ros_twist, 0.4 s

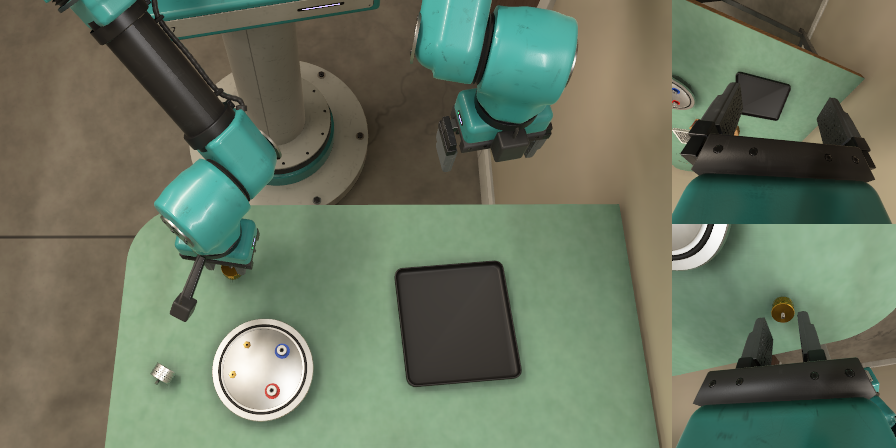R 648 -95 902, 0 0 -100, -34 -94 0, 34. L 620 255 1060, 0 0 -100, 0 100 0, 94. Camera 944 11 1769, -34 6 -94, 18 98 -1

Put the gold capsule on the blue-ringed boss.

right_twist: {linear: {x: 0.006, y: -0.002, z: -0.044}, angular: {x: 0.00, y: 0.00, z: 0.00}}
right_gripper: {position: 0.020}
left_twist: {linear: {x: 0.000, y: 0.000, z: 0.000}, angular: {x: 0.00, y: 0.00, z: 0.00}}
left_gripper: {position: 0.094}
